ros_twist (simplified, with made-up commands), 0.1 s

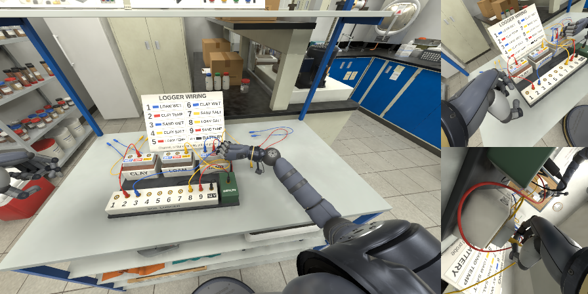R 590 -223 132, 97 24 -3, -24 97 2, 0, tips 15 36 106, 19 55 108, 7 45 63, -10 43 55, -22 42 51. L 498 299 243, -17 -30 -94, -86 51 -1, 14, tips 17 -27 107, 17 -68 108, 6 -43 74, -10 -41 66, -21 -39 60. Base. Head -22 42. Camera 126 -31 570, 69 -28 -67, -38 -92 0

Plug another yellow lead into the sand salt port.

right_twist: {linear: {x: 0.002, y: 0.000, z: -0.009}, angular: {x: 0.00, y: 0.00, z: 0.00}}
right_gripper: {position: 0.000}
right_thumb: {thumb_x: 0.000, thumb_y: 0.000, thumb_z: 0.000}
right_index: {index_x: 0.000, index_y: 0.000, index_z: 0.000}
right_middle: {middle_x: 0.000, middle_y: 0.000, middle_z: 0.000}
right_ring: {ring_x: 0.000, ring_y: 0.000, ring_z: 0.000}
right_little: {little_x: 0.000, little_y: 0.000, little_z: 0.000}
left_twist: {linear: {x: 0.000, y: 0.000, z: 0.000}, angular: {x: 0.00, y: 0.00, z: 0.00}}
left_gripper: {position: 0.014}
left_thumb: {thumb_x: 0.000, thumb_y: 0.000, thumb_z: 0.000}
left_index: {index_x: 0.000, index_y: 0.000, index_z: 0.000}
left_middle: {middle_x: 0.000, middle_y: 0.000, middle_z: 0.000}
left_ring: {ring_x: 0.000, ring_y: 0.000, ring_z: 0.000}
left_little: {little_x: 0.000, little_y: 0.000, little_z: 0.000}
cmd_vel: {linear: {x: 0.000, y: 0.000}, angular: {z: 0.00}}
head: {pan: 0.00, tilt: 0.00}
